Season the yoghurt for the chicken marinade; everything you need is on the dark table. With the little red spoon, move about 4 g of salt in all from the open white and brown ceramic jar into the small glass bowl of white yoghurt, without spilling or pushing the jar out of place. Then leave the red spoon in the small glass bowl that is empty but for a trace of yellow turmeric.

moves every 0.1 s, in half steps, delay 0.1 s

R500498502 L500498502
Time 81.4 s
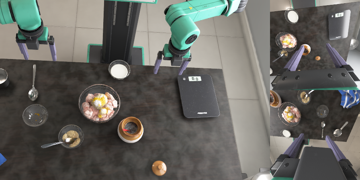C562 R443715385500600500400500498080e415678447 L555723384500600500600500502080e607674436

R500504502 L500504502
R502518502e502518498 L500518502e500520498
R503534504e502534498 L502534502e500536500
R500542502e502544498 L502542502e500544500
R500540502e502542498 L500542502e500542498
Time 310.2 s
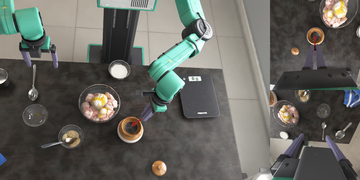C562 R443727385500600501400500498080e415689447 L537754351478597491483505598008e583711422

L490548500508498472500
L489548498506500473500
L488548498504500475500
L488546498503500479500
L490536500
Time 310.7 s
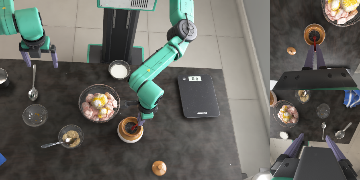C562 R443727385500600501400500498080e415689447 L534766350500600498483502599008e566710420

L494526501498502500500
L500516502497506509500
L504506501496510515500
L502502502497512517500e545508501
L501502504497512517500
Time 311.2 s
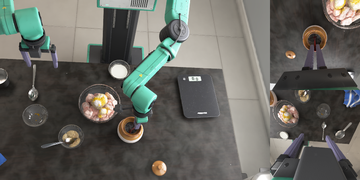C562 R443727385500600500400500498080e415689447 L532773349499600496487504599008e563712421

L498504502496516523500
L498506500496522527500
L498506498498526527500
L496506499500524522500
L494504501499514516500
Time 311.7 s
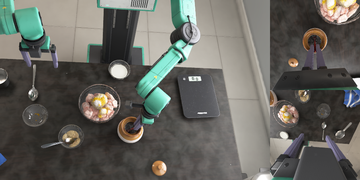C562 R443727385500600500400500498080e415690447 L532774349478597496504505600008e572715421

L494502503500504510500
L499498504500500512500
L503498504501500516500
L507496503501500518500
L505496503499500520500
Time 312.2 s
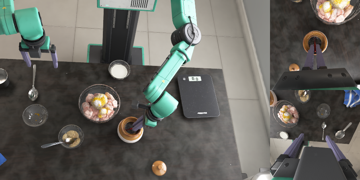C562 R443727385500600501400500498080e415690447 L531775348465594498510506599008e574716422

L503496504499500520500
L501498504501500518500
L501496504501500516500
L501496504501500516500
L503496504501500518500
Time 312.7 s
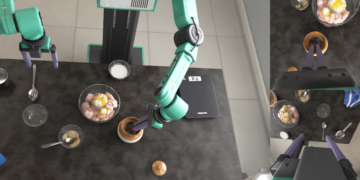C562 R443727385500600501400500498080e415690447 L531775348448585498508507599008e578718423

L505494503499500516500
L507490505500500510500
L511486504
L513484504500498502500
L513486506500496502500
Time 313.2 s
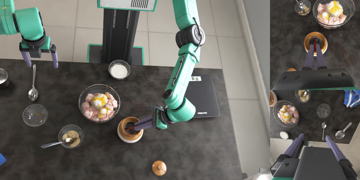C562 R443727385500600501400500498080e415690447 L532773348440580499508507599008e579719423

L513490506501496504500
L515490506499494506500
L517492507500492510500
L517494507500492514500
L517496507499492516500
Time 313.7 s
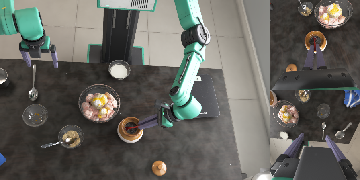C562 R443727385500600501400500498080e415690447 L536771349436577495502508600008e586721426

L517496507499490516500
L518494509498488525500e535516525
L518490511495486533500
L518488511494486537500
L514488512494488537500
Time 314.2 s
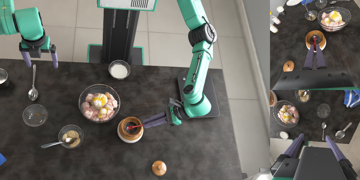C562 R443727385500600501400500498080e415689447 L541769350423562487490509599008e596726433

L510490511494488537500
L508492509492490538500
L506496509490492538500
L503500508492494536500
L503502506496496523500
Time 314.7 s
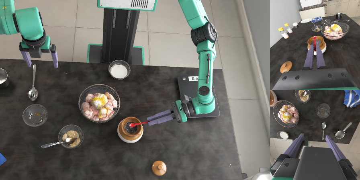C562 R443727385500600501400500498080e415690447 L544768352407528474476509597008e599736441

hold
hold
hold
hold
hold
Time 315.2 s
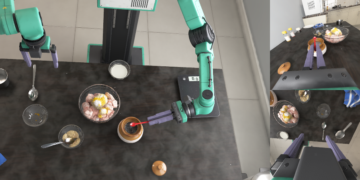C562 R443727385500600501400500498080e415689447 L544768353406521473474508596008e598737441

L498496502
hold
hold
hold
L500500502498500502500
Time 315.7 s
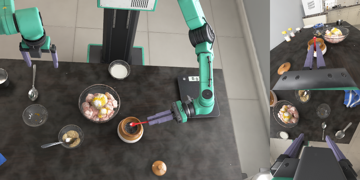C562 R443727385500600501400500498080e415690447 L544768353406521473474508596008e598737441

L500500502497500507500
L498500502496502511500
L499502506496502513500
L498502512498504512500
L497502521497508509500
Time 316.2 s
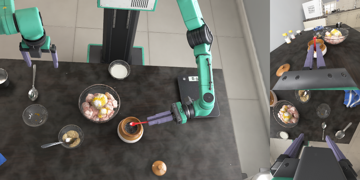C562 R443727385500600501400500498080e415690447 L543769353404513474475508596008e595737439

L495500531499512504500
L493498544500516500500
L493496552500520498500
L491496554500522498500
L491498556500522498500
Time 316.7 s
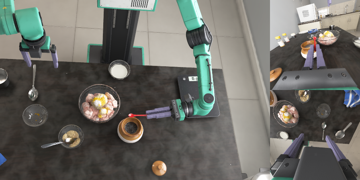C562 R443727385500600501400500498080e415690447 L542769361402511485486509599008e596738441

L489498557500522500500
L489500557500524500500
L489502557500524498500
L489504557500522498500e507496503
L487504555500522498500e505498503
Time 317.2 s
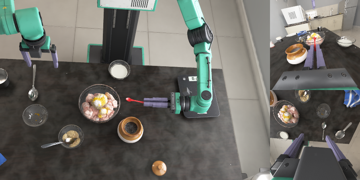C562 R443727385500600501400500498080e415689447 L539769377401512507508509599008e599739445

L487506555500522498500
L487510555499522496500
L487510555499522496500
L487510555499522496500
L485512555499522494500
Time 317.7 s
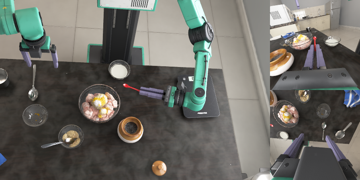C562 R443727385500600501400500498080e415689447 L536772390404515525526509596008e600740446

L485512553497522492500
L487512553494520489500
L487512555493516485500
L490506550490512479500
L493502542487508474500
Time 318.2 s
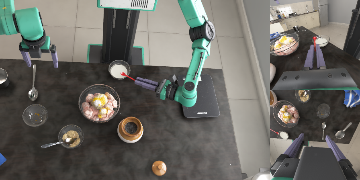C562 R443727385500600501400500498080e415689447 L532775405412525541544508589008e602741450

L495498529483504470500
L495496521483500468500
L498492511483500468500
L497490505482500466500
L497488505482500466500
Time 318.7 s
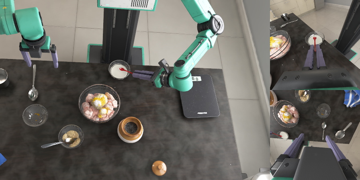C562 R443727385500600501400500498080e415689447 L530775412425554538550508586008e610736455

L495486505482500466500
L493484505483500468500
L491484506481500469500
L491484508480500467500
L489482508482500466500
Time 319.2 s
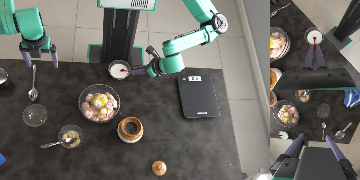C562 R443727385500600501400500498080e415689447 L529772413446580526552507585008e611732452

L487482508482500466500
L486484511482500466500
L486484511482500466500
L486484511483500468500
L487488508485500474500e461488460
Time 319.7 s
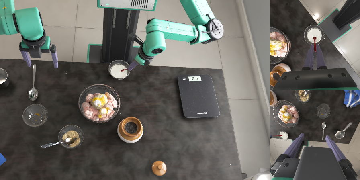C562 R443727385500600501400500498080e415689447 L525768415474596511554505584008e604731442

L491492508489500482500e472480468
L497496505494500491500e487484482
hold
hold
hold
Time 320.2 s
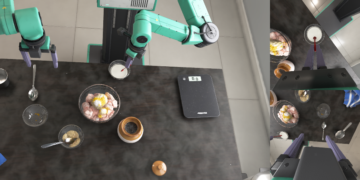C562 R443727385500600501400500498080e415689447 L523766416488599502554504584008e598728435

L500498502500500500500
L501488504
L499468504e502472486
L504452487503498504500e507456483
L513444455506494511500e518446489
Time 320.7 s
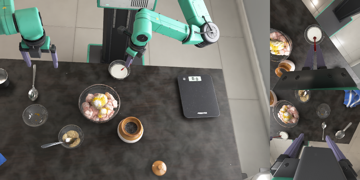C562 R443727385500600501400500498080e415689447 L522763416488599502554505584008e598725434

L521446430509488515500e522456496
L525452419507480515500e512472498
L527464416504472512500
L526474414502468510500
L524484415499468506500
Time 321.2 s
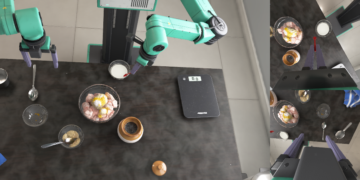C562 R443727385500600501400500498080e415689447 L527750398477597506541504591008e601716432

L524494413499468504500
L522500411498466502500
L520500412498466500500
L520500412496466499500
L520500412496466499500
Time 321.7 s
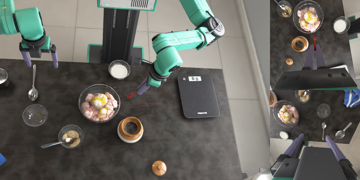C562 R443727385500600500400500498080e415689447 L533748371472596499508504600008e594713427

L517504420498468498500
L513516435498474498500
L510522452496480499500
L509522466496486499500
L505516481498492498500
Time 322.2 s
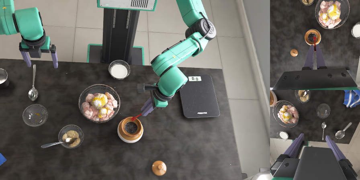C562 R443727385500600500400500498080e415689447 L536751354474596492486504599008e586711423

hold
hold
hold
hold
hold
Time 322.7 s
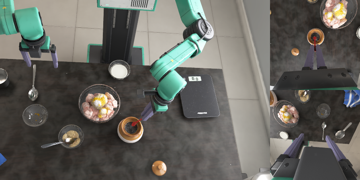C562 R443727385500600500400500498080e415689447 L537753351475596490482506598008e584711423

hold
L503500504
hold
hold
L502498502
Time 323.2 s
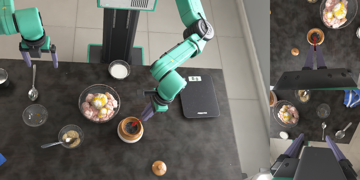C562 R443727385500600501400500498080e415689447 L537753351475596490482506598008e585711423

hold
L498508502501502494500
L492528503505508481500
L487542504508514472500
L485546505505516471500
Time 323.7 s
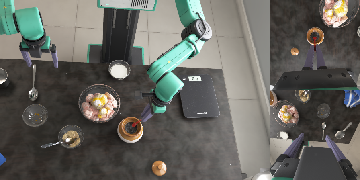C562 R443726385500600500400500498080e415689447 L536756351480598493485505599008e581711422

L483546505503516471500
L481550505501516471500
L483544505501514480500
L490532504
L496520503499504506500
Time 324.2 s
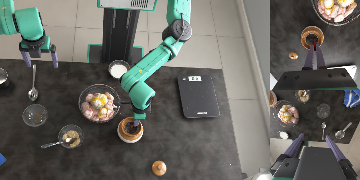C562 R443727385500600500400500498080e415689447 L531770352505600498501502600008e562711420

L502510502498508514500
L504504501499512518500
L502502502499514518500
L500502500499512520500
L504504499502512524500
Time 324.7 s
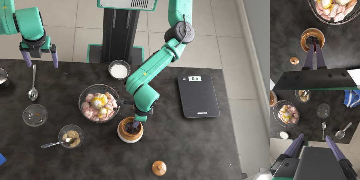C562 R443726385500600500400500498080e415689447 L531773351493600497509504600008e567714421

L506506499503512528500
L506506499503512528500
L504506499502510522500
L502504502500506514500
L501500504500502510500
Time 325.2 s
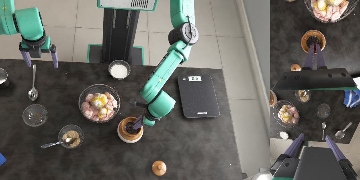C562 R443727385500600501400500498080e415689447 L531775350471596501519504598008e571715421

L501496506502500512500
L501494506502500512500
L501494506500500512500
L501494506500500512500
L501494506502500514500
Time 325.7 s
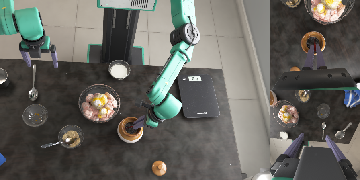C562 R443727385500600501400500498080e415689447 L531774350461592502520506598008e573716422

L501494506502500514500
L499494506502500514500
L501494506502500514500
L503492506502500512500
L505490505499500508500
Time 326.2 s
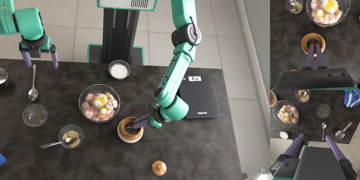C562 R443727385500600501400500498080e415689447 L531773351450586505519506598008e574717422

L509486503501500506500
L512486502501498506500
L514490502500496512500
L518496501501494518500
L520498499501492520500
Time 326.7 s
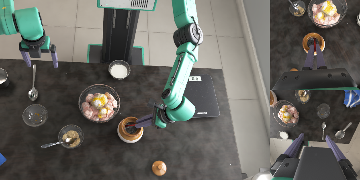C562 R443727385500600501400500498080e415689447 L533771350443582504517507598008e577716422

L518498501501490518500
L519496503500488514500
L517492505500488512500
L515494506502488512500e531512517
L515494506501486518500e535512516
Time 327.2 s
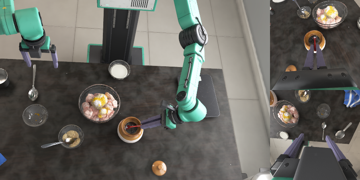C562 R443727385500600501400500498080e415689447 L538770349430572498505508600008e585721426

L515494506498486525500e536520520
L513492508497486529500e533528527
L512490510497486531500e529530530
L510490511497486531500
L508490511495486531500
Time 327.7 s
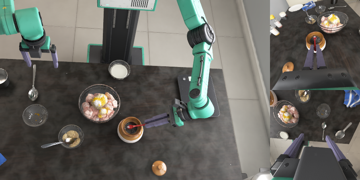C562 R443727385500600501400500498080e415689447 L542769350418556489491508599008e594726432

L508492511495488529500
L508494509495490529500
L505496507493490532500
L505500507493490534500
L503502506494494525500
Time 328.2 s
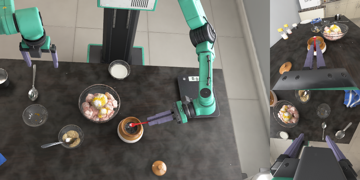C562 R443727385500600501400500498080e415689447 L544767352407530477478508597008e598734439

L501500504496498513500
hold
hold
hold
hold
